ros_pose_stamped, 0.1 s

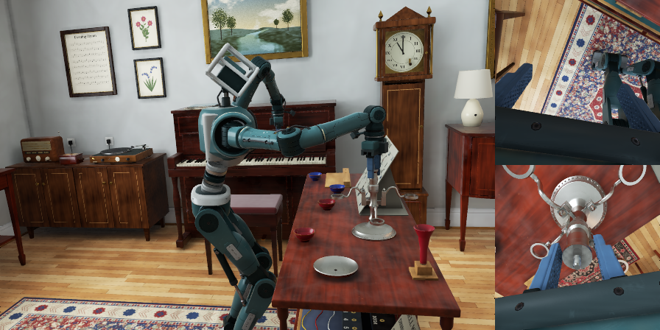R 536 -458 225, -1 -1 -100, 67 74 -1, 41. L 299 379 244, 0 -1 -100, -6 -100 1, 110. Base. Camera 46 -1880 592, 3 98 -21, 100 -5 -6
right_pose: {position: {x: 0.5356, y: -0.4581, z: 0.2246}, orientation: {x: -0.361, y: -0.933, z: 0.005, w: 0.004}}
right_gripper: {position: 0.0411}
left_pose: {position: {x: 0.2988, y: 0.3793, z: 0.2440}, orientation: {x: 1.000, y: -0.029, z: -0.002, w: 0.005}}
left_gripper: {position: 0.1100}
base: {forward: 0.0000, left: 0.0000, turn_left: 0.000}

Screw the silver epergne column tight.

right_pose: {position: {x: 0.5350, y: -0.4572, z: 0.2246}, orientation: {x: -0.116, y: -0.993, z: 0.006, w: 0.003}}
left_pose: {position: {x: 0.2988, y: 0.3794, z: 0.2439}, orientation: {x: 1.000, y: -0.029, z: -0.002, w: 0.005}}
base: {forward: 0.0000, left: 0.0001, turn_left: 0.000}
